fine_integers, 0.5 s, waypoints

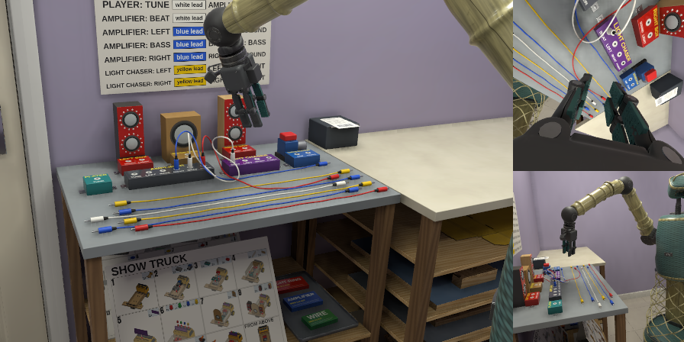R 838 -339 179, -15 -37 -92, 15 -93 35, 34. Base. Camera 131 739 503, 51 -79 -34, -83 -55 3
83847,-33908,17933,27581,1691,-2494,3391,0,0,0

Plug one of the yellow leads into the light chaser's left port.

78642,-40938,17948,25909,5271,-6087,3391,-2,1,0
